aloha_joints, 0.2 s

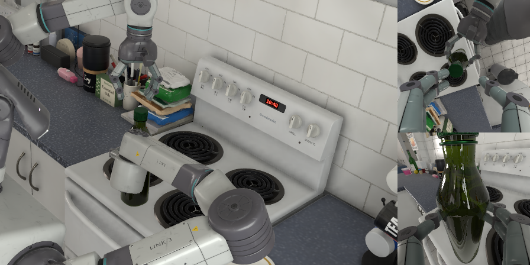R joints -46 145 78 123 -139 40 -8, 561 88 181, 69 66 -30, 69 -72 0, 67, tips 0 -43 145, 12 41 147, -12 41 147. L joints 150 23 -105 66 -53 111 -160, 545 97 351, 0 1 -100, -91 41 0, 53, tips 0 36 146, 12 -34 146, -12 -34 147. Torso joints 160. Camera -317 -892 964, 66 58 -47, 70 -70 11
[2.611, 0.398, -1.834, 1.146, -0.930, 1.933, -2.793, 0.42, 0.000, 0.036, 0.146, 0.012, -0.034, 0.146, -0.012, -0.034, 0.147, -0.801, 2.538, 1.359, 2.149, -2.420, 0.703, -0.143, 0.53, 0.000, -0.043, 0.145, 0.012, 0.041, 0.147, -0.012, 0.041, 0.147, 0.160]

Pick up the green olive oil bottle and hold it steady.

[2.572, 0.402, -1.837, 1.157, -0.948, 1.894, -2.796, 0.42, 0.000, 0.035, 0.146, 0.012, -0.034, 0.147, -0.012, -0.034, 0.147, -0.813, 2.538, 1.355, 2.153, -2.435, 0.705, -0.135, 0.41, 0.000, -0.008, 0.136, 0.012, 0.013, 0.141, -0.012, 0.013, 0.141, 0.160]
